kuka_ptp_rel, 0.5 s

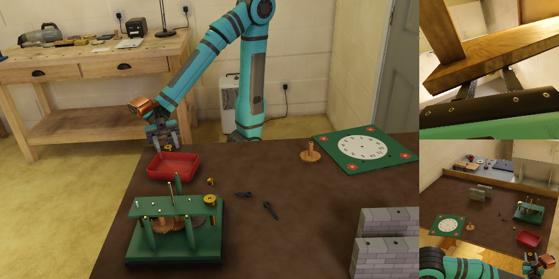R joints 51 -12 141 95 79 -127, 497 -191 913, 89 46 -5, -46 89 2, 48. Base. Camera 1335 164 1453, -83 -21 -51, -19 98 -10

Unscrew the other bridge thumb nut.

PTP_REL {A1 -5.40, A2 -5.17, A3 -11.12, A4 -18.07, A5 -9.91, A6 56.31}
GRIP(37.2)
